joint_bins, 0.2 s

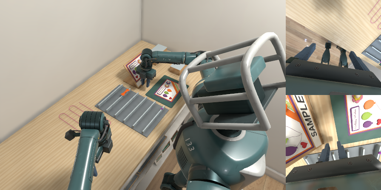R joints 36 77 -39 92 -100 88 -63, 409 -497 54, 0 1 -100, -96 29 0, 25. L joints 101 35 -83 109 -77 100 -104, 402 110 229, 0 0 -100, 0 -100 0, 110. Torso joints 421. Base. Camera 173 421 920, 18 -68 -71, -96 -29 2

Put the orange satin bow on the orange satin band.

147 98 126 115 110 146 136 57 128 128 128 128 128 128 128 255 128 128 128 128
